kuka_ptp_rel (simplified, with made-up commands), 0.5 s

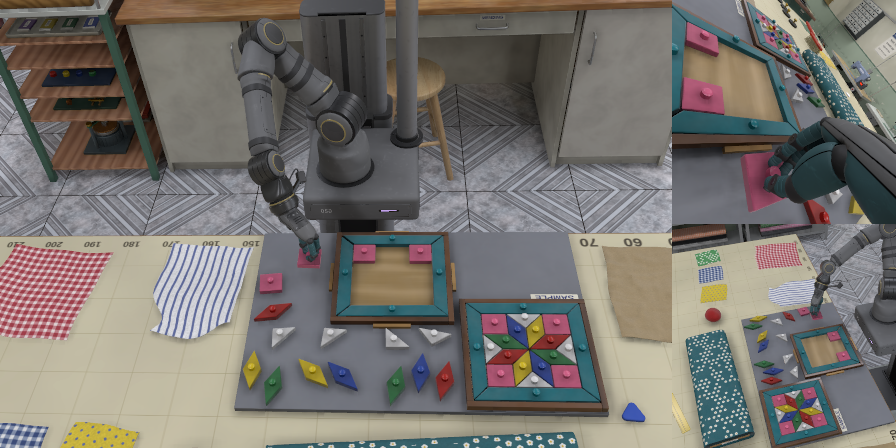R joints -71 -40 -88 131 -14 32 -54, 390 -62 81, 0 0 -100, 75 66 0, 7, tips 12 29 105, 20 49 106, 5 49 105. Torso joints 540. Base. Camera 1477 152 1270, -70 -9 -71, -6 100 -7

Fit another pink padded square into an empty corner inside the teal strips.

PTP_REL {A1 -28.34, A2 6.20, A3 -12.59, A4 -6.64, A5 1.91, A6 -7.72, A7 11.39}
GRIP(0.0)
